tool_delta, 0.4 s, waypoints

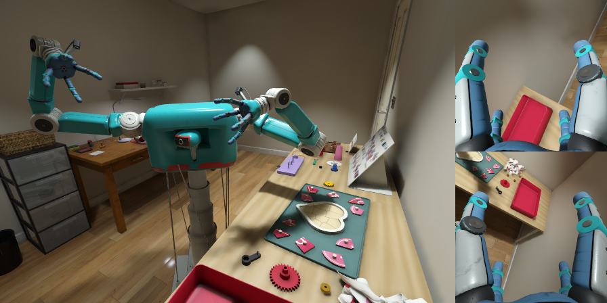R -485 -9 701, 68 53 -51, -65 12 -75, 126, tips 0 -73 123, 72 0 123, 0 72 123, -72 0 123. L -15 136 667, -87 29 -39, -42 -5 91, 126, tips 0 73 123, 73 0 123, 0 -73 123, -73 0 123. Base. Camera 570, -1 33 94, 100 4 0

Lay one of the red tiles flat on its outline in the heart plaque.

R500501500500500500500 L499499500 B589499566
